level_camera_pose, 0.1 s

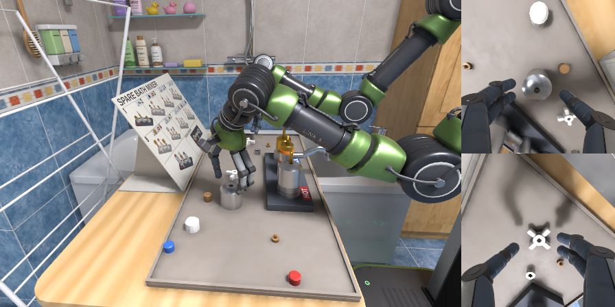R 51 345 918, 0 100 -1, 81 1 58, 60, tips 0 -39 146, 12 38 146, -12 37 146. L -10 324 537, 0 100 0, -66 0 75, 69, tips 0 43 145, 12 -43 146, -12 -43 146. Base. Camera 406, -1 43 90, 100 3 0
R513586480500600499581501558060t500500500i500500500m500500500 L497581384500600500434500575069t500500500i500500500m500500500 B500500500

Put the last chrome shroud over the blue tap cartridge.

L498587384500600500434500575065t500498500i500502500m500502500
